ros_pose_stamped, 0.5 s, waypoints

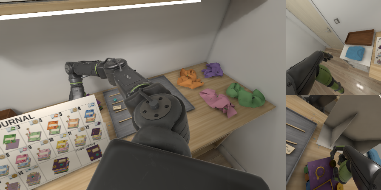R 475 -441 68, 2 -6 -100, -38 92 -7, 6, tips 5 33 106, 30 61 108, 6 45 69, -10 42 62, -22 40 56. L 498 221 524, 0 0 -100, -100 0 0, 96, tips 15 12 123, 21 -106 124, 4 -106 125, -13 -107 122, -28 -104 102. Base. Head -75 45. Camera 45 -80 623, 18 -69 -70, -97 -26 0
right_pose: {position: {x: 0.4746, y: -0.4405, z: 0.0680}, orientation: {x: -0.193, y: 0.981, z: -0.034, w: 0.003}}
right_gripper: {position: 0.0056}
right_thumb: {thumb_x: 0.0045, thumb_y: 0.0326, thumb_z: 0.1062}
right_index: {index_x: 0.0303, index_y: 0.0612, index_z: 0.1083}
right_middle: {middle_x: 0.0063, middle_y: 0.0450, middle_z: 0.0694}
right_ring: {ring_x: -0.0101, ring_y: 0.0422, ring_z: 0.0615}
right_little: {little_x: -0.0217, little_y: 0.0404, little_z: 0.0559}
left_pose: {position: {x: 0.4977, y: 0.2212, z: 0.5238}, orientation: {x: 0.707, y: -0.707, z: -0.001, w: 0.001}}
left_gripper: {position: 0.0960}
left_thumb: {thumb_x: 0.0150, thumb_y: 0.0120, thumb_z: 0.1231}
left_index: {index_x: 0.0211, index_y: -0.1056, index_z: 0.1242}
left_middle: {middle_x: 0.0040, middle_y: -0.1062, middle_z: 0.1253}
left_ring: {ring_x: -0.0125, ring_y: -0.1069, ring_z: 0.1215}
left_little: {little_x: -0.0281, little_y: -0.1044, little_z: 0.1022}
base: {forward: 0.0000, left: 0.0000, turn_left: 0.000}
head: {pan: -1.309, tilt: 0.779}

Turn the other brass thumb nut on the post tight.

right_pose: {position: {x: 0.4747, y: -0.4405, z: 0.0681}, orientation: {x: -0.193, y: 0.981, z: -0.033, w: 0.003}}
right_gripper: {position: 0.0000}
right_thumb: {thumb_x: 0.0132, thumb_y: 0.0368, thumb_z: 0.1046}
right_index: {index_x: 0.0242, index_y: 0.0556, index_z: 0.1057}
right_middle: {middle_x: 0.0063, middle_y: 0.0450, middle_z: 0.0687}
right_ring: {ring_x: -0.0102, ring_y: 0.0421, ring_z: 0.0612}
right_little: {little_x: -0.0211, little_y: 0.0404, little_z: 0.0555}
left_pose: {position: {x: 0.4978, y: 0.2212, z: 0.5237}, orientation: {x: 0.707, y: -0.707, z: -0.001, w: 0.001}}
